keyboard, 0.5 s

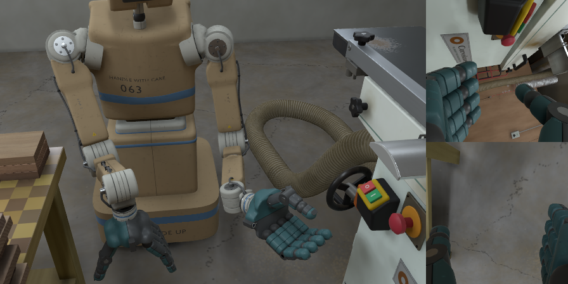R -214 869 719, 2 100 -2, 94 -1 34, 156, tips 0 -96 181, 43 93 184, 14 93 184, -14 93 184, -43 93 184. L 227 680 665, 63 -28 -72, -23 -96 17, 61, tips 0 45 180, 43 -42 183, 14 -42 183, -14 -42 183, -43 -42 183. Camera 1235, 0 55 83, 100 0 0

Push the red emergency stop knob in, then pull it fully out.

R> f9 w1 L> f3
